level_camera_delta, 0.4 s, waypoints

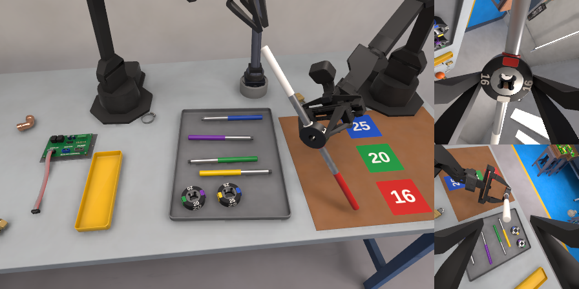R 77 255 538, 45 80 -41, -30 -30 -91, 66. L 205 454 433, -61 0 -79, 63 -60 -49, 59. Camera 647, -2 75 67, 100 2 0

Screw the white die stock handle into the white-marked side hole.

R500501500498497502499 L504496494495501485490
